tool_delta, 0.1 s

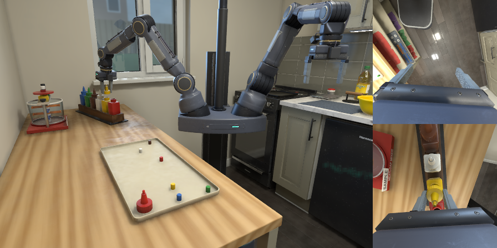R -482 214 1371, -13 98 12, 69 0 72, 40. L 497 90 836, 0 100 0, 100 0 0, 110. Base. Camera 395, 0 29 96, 100 0 0

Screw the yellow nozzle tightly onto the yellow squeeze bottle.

R496500519501507498491 L500500500500500500500 B500500500
